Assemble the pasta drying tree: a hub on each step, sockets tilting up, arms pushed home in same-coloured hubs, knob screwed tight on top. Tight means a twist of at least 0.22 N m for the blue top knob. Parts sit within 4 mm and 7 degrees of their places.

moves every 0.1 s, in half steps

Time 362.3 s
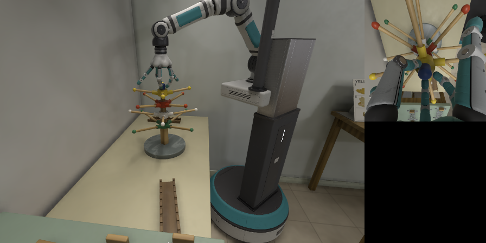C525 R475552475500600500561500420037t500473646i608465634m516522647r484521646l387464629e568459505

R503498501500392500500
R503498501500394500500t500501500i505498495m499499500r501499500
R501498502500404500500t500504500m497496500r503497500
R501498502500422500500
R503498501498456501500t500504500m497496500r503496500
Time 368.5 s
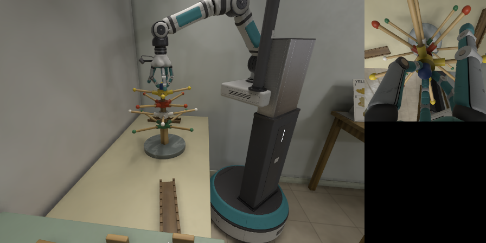C525 R474552475500600500584500554027t500478646i600467640m512517647r488518646l411471645e568459505

R503498501500474500500t500497499m502503499
R503498501500448500500
R503498501500422500500t500499501i503499498r499502501l494498497
R503498501498406501500i507498495m502502501r499502501l487496493
R503498501498398501500t500499501i506498495l487496492
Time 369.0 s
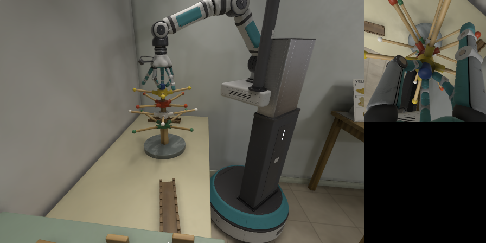C525 R475552475500600500545500589034t500475646i602467638m514520646r486520646l406469643e568459505

R503498501500396500500t500499501i505499496r499501501l487496492
R503498501500396500500i504499497l488496491
R501498502500396500500i505498496l490497492
R501498502500396500500
R503498501500396500500i504499496l496499496
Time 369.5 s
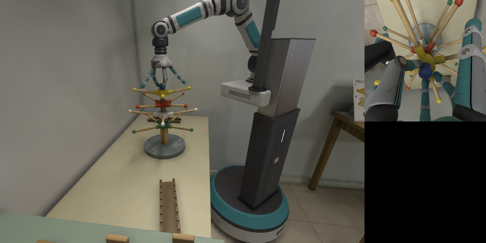C525 R474552475500600500452500588036t500474647i608465634m516521647r485522647l391465632e567459505

R503498501498398501500i504499496
R503498501498398501500l497499497
R503498501500396500500i505498495
R503498501500396500500
R503498501500396500500
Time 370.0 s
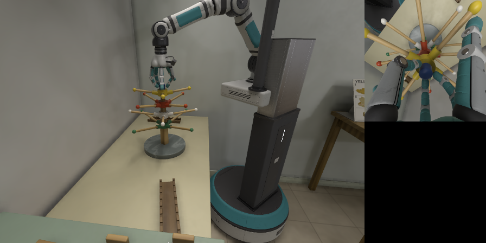C525 R475552475500600500401500511036t500474647i608465633m516521647r485522647l390465632e568459505

R501498502500396500500i502499498
R503498501500396500500i502499498
R503500501500396500500
R503498501500396500500
R503498501500398500500i504499496
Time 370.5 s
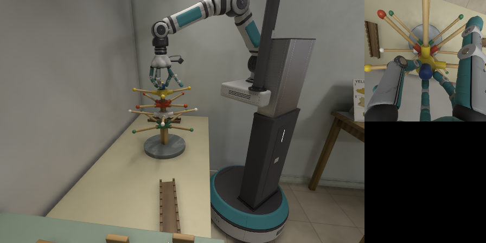C525 R475552475500600500434500425036t500474647i608464633m516521647r485522647l390465632e568459505

R503498501498398501500
R503498501498396501500
R501498502500396500500
R501498502500398500500t500502500i504499496m499499500r501498500
R502498499500410500500t500505500m497496500r503495500
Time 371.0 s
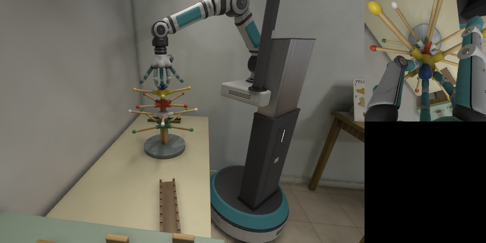C525 R474552475501600500523500403036t500474647i608465633m515521647r485521647l390465632e567459505

R503498501501426502500
R503498501501456502500t500505500m497496500r504495500
Rt500505500m497496500r501499499
Rt500500499m497495500
Rt500512493i503499497m493491494r509490493l498499498
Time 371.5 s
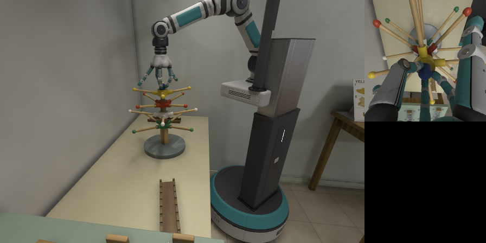C525 R474552475500600500555500417027t500479647i609465633m512517648r486518647l390465632e568459505

Rt500523485i500500499m487482487r515481487l501500501
Rt500524485i497501503m487482486r515480487l504501504
Ri495502504r514482488l506502505
Rt500522486i495502504l506502505
Rl506502504
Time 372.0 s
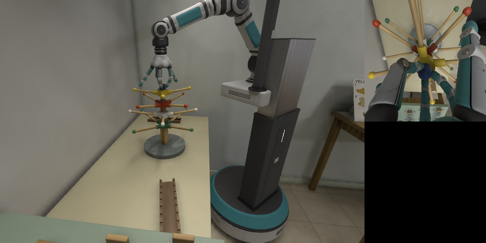C525 R474552475500600500555500417024t500480646i603467638m512516647r487516646l396466637e568459505

R503498501500510500500i495501503
R503498501500522500500
R503498501500534500500l505501503
R503498501500542500500i496501502l506502504
R503498501500552500500i495502503l506502504
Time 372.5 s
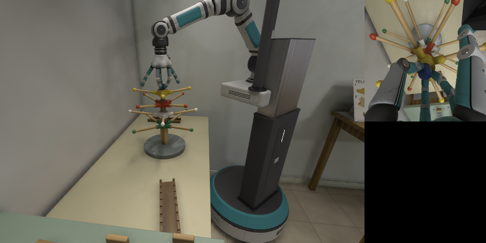C525 R474552475500600500530500405023t500480646i597468641m512516647r488516646l404469642e568459505

R501498502500564500500
R501498502500576500500t500524485i496502502m486482485r513480486
R503498501500584500500t500526482m484480483r515478484
R503498501500588500500t500529480i497501501m482478481r516476482
R502498503500590500500t500530479i497501501m482477480r517475481
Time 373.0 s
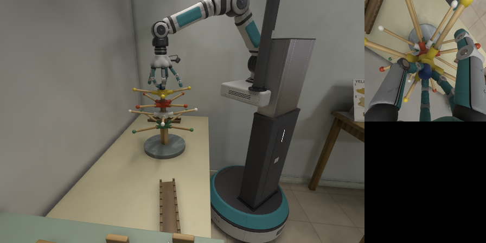C525 R475553475500600500458500409023t500481645i591470644m512516646r488516646l407470644e568459505

R502498503500590500500
R501498502500590500500
R501498502500588500500
R502498503500588500500
R502498503500590500500
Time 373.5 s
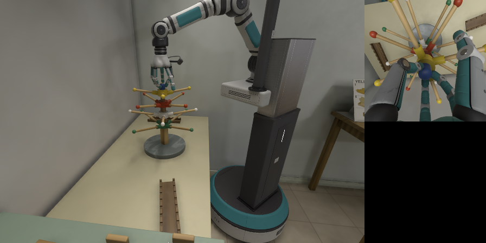C525 R474553475500600500408500462023t500481645i589471645m512516646r488516646l407470644e567459505

R502498503500590500500
R504498502500590500500
R504498502500590500500
R504498502500590500500m481477479r516474481
R504498502500588500500
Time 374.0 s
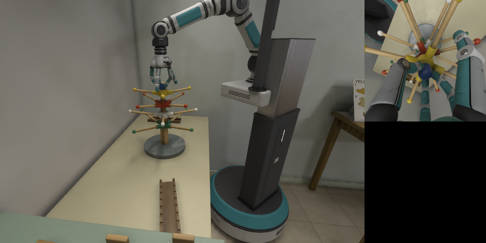C525 R474553475500600500413500550023t500481645i589471645m512516646r488516646l407470644e568459505

R504498502500588500500
R504498502500590500500
R504498502500590500500
R504498502500590500500
R504498502500590500500
